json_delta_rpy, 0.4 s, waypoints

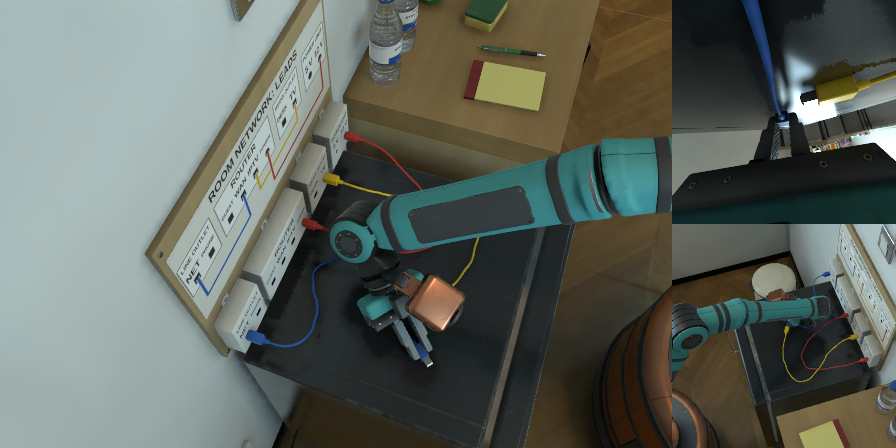R 761 209 17, -57 52 -64, -67 -74 0, 15. Camera 756 530 976, 19 -47 -86, -96 -27 -6

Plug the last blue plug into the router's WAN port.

{"arm": {"position": {"x": 13.7, "y": -5.2, "z": 90.4}, "rotation": {"roll": -1.3, "pitch": -1.2, "yaw": -10.1}, "grip": 0.00}}
